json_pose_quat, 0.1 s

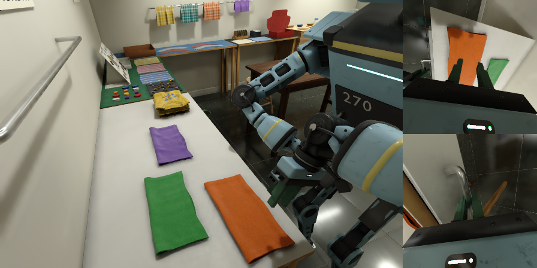R 361 -71 692, 59 -1 -80, -80 -1 -59, 12. L 464 83 902, 43 1 -91, 91 0 43, 33. Base. Camera 739 343 1349, -25 -79 -56, -94 33 -5
{"right": {"position": [0.361, -0.071, 0.692], "rotation": [0.218, -0.673, 0.671, -0.224], "gripper": 0.012}, "left": {"position": [0.464, 0.083, 0.902], "rotation": [0.151, 0.689, 0.691, 0.157], "gripper": 0.033}, "base": [0.000, 0.000, 0.000]}

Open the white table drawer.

{"right": {"position": [0.353, -0.072, 0.691], "rotation": [0.218, -0.669, 0.676, -0.219], "gripper": 0.009}}
